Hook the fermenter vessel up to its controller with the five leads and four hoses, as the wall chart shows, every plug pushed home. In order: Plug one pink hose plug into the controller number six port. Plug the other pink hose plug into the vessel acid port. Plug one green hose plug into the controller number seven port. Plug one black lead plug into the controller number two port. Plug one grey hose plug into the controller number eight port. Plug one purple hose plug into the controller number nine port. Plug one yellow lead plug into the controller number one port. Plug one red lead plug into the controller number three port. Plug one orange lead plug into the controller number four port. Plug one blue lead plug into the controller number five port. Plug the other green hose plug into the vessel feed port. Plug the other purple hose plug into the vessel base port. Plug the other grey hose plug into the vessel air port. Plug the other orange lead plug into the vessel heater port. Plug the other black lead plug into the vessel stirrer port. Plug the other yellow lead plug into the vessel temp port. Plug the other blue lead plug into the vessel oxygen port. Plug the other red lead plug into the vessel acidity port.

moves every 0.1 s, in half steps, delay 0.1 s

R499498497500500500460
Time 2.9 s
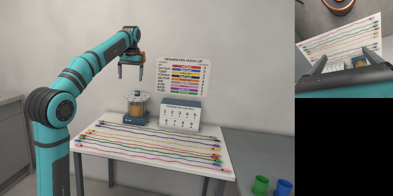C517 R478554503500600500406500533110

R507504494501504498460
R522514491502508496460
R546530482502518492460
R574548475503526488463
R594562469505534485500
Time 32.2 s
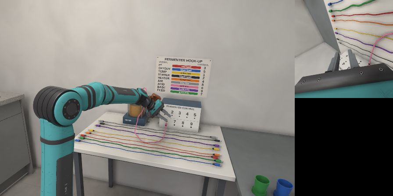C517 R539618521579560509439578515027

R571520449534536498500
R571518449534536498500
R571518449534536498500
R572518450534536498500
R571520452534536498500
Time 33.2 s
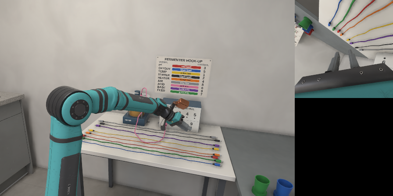C517 R568627501582557496464556575027

R571522454534536494500
R571522452534536494500
R571524454534536494500
R572526455534534494500
R573528453535534492500
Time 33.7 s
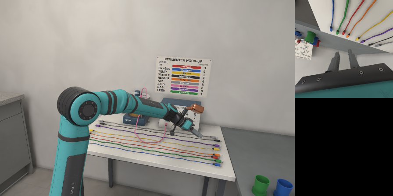C517 R583632492582557489487536592027

R572530455535534492500
R573536453535536492500
R572542455535534492500
R569554457533532491500
R561562460528528491500
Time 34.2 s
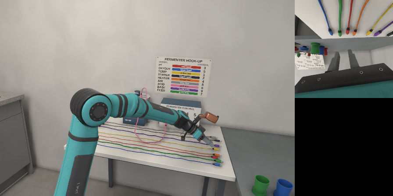C517 R599640483581556483512512599027

R545560470521520492500
R527552480
R511532490505506498500
hold
hold
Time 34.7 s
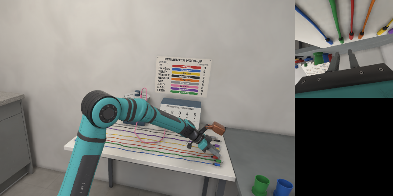C517 R606651478581555481523500597027

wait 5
R496496500
hold
hold
R498496499
hold
hold
R498510499
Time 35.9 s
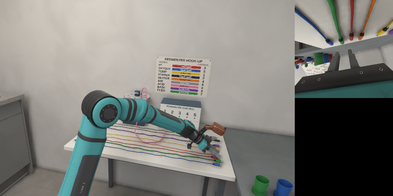C517 R606651478581556480523500597027

R498524499
R498538499
R501544498
R499540497
R499532497
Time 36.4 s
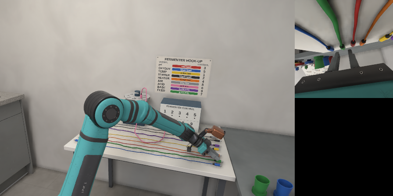C517 R607657478581556481523500597027

R498518499
hold
hold
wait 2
R498498499501500498473
hold
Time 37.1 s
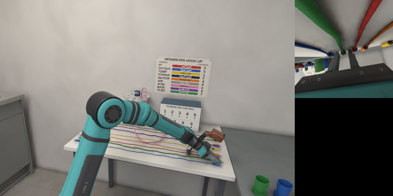C517 R607661478581556480523500597027

hold
hold
R498486499
R498470499
R498440504499498502500
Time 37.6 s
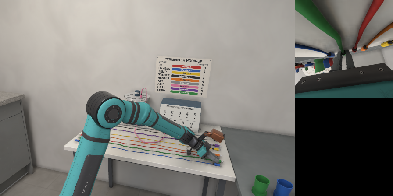C517 R607661478581555481523500597012

R496410509498496504500
R496388522498488508500
R494380537498478514500
R492388549499468517500
R490408559498462519500
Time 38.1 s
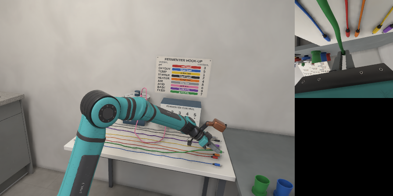C517 R606645481580558484518502598011

R490432564499456517500
R488452567499454517500
R485466568498452513500
R481472568499452511500
R477478571501450507500
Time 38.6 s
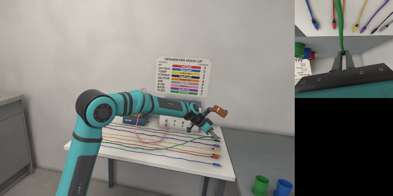C517 R605631494573568505489504599011

R475482572504450506500
R469486574505450504500
R467490575505450504500
R461494577504450500500
R456498579505450498500
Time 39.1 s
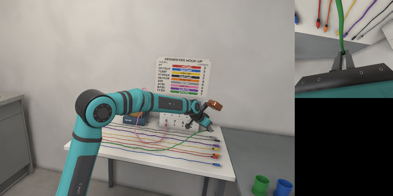C517 R600628509564571530456502590011

R451502581508450497500
R444508580508450497500
R437514581508452497500
R430522582509452495500
R423530583509452495500
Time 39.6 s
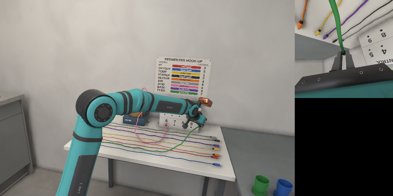C517 R590629525551568552428500570011

R414538583512452494500
R403548583512452494500
R396558579514456493500
R392564577514460493500
R394570578513466495500
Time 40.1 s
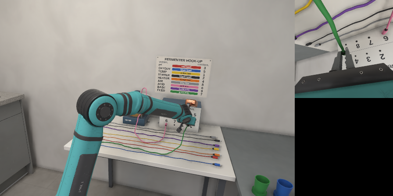C517 R574637542534562571410500543011

R406568582511472496500
R424564586509478500500
R446550581
R468532567
R485518546502496501500
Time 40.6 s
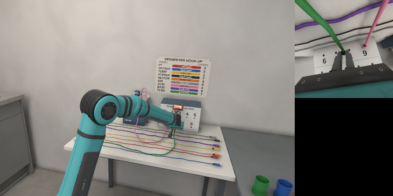C517 R557650559521556580403500525011

R492506525
hold
R496498503500500500500
hold
hold
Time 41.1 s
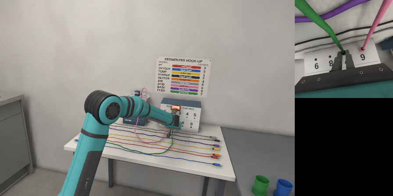C517 R555653566519555581403500523011

R500498504
R503498512503500499500
R505498518
R504498520
R501496521
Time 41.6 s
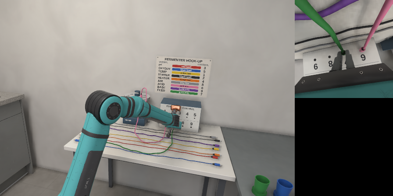C517 R555653567519555581403500524011

R501496521
R503498521
R504498524
R505498527
R504498529503500499500
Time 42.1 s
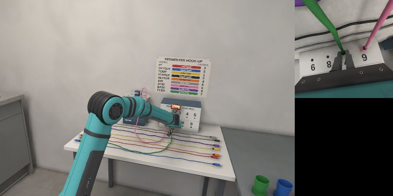C517 R556653571519555581403500523011

hold
hold
R502498519
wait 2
R501498507
R497498496
R497498496503500499500
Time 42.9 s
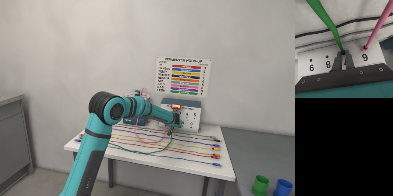C517 R556653572519556581403499523011

R495498496
hold
hold
R496496498500500500515
hold
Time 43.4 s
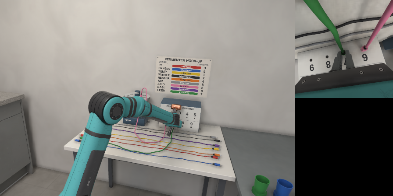C517 R556653572519554582403500523011

hold
hold
R497494496
R497480492
R501460485499502502500
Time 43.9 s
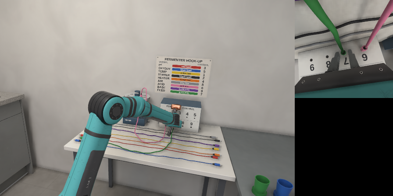C517 R556653571519555582403499523026

R518434471496510505500
R540420457493520510500
R566424449491532514500
R585438447490540515500
R596458448488546516500
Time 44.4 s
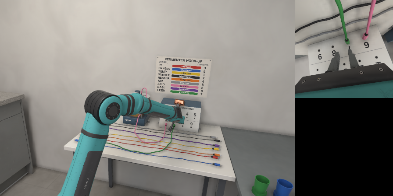C517 R562642566524558578405496532026

R600470448488548516500
R601478446487550514500
R601484446488550512500
R598488447489550510500
R596492448488550507500
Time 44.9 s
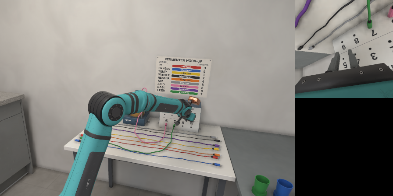C517 R581636555539568562421490561026

R592496451488552506500
R587498453489552504500
R582500457490552502500
R579502460489552499500
R574502464490552498500
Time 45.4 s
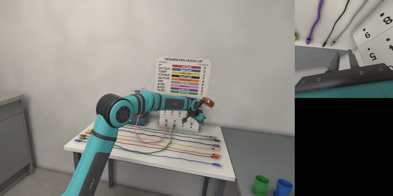C517 R600636545554574541448491585026

R571506467491552496500
R565508471492552494500
R561512474493550492500
R559518477494550488500
R558528481495548487500
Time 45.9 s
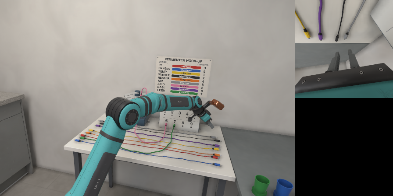C517 R615637539565574515481497598026

R551544486496546485500
R544560492496540485500
R529562496499528488500
R518554500500516491500
R507532499
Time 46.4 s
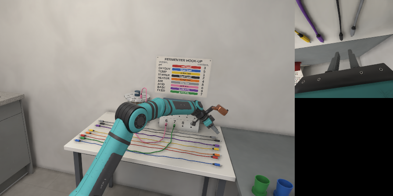C517 R625647536573568492510500599026

hold
R498504499
hold
hold
hold
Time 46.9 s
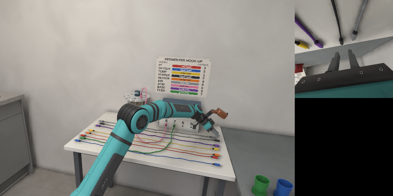C517 R626651536574567490513500599026

R498510499
R498524499
R498540499
R498544499
R498538499
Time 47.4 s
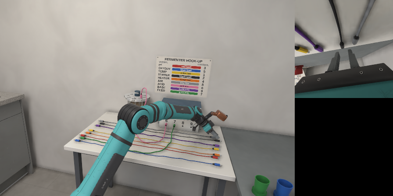C517 R626656536574567490513500599026

R499528497
R497516496
hold
R498500499
hold
